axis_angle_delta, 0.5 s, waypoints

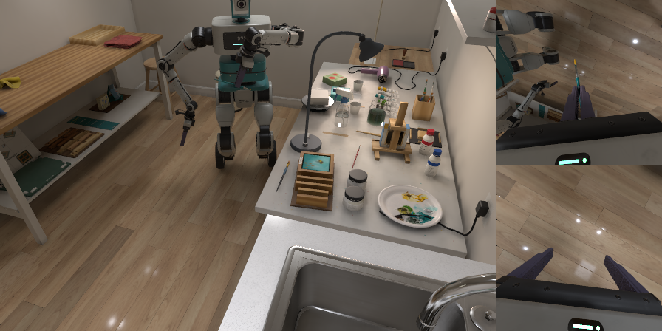R 49 -427 344, 0 -34 -94, -100 0 0, 128. L 505 -28 934, -19 -30 -93, 97 12 -23, 6. Base. Camera 2127 1 1651, -80 0 -60, 2 100 -2

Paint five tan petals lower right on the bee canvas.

right position: 0.0 0.0 0.0
left position: -3.8 10.0 -0.2; rotation: -0.24 -0.56 0.79 6.2; gripper: 0.0
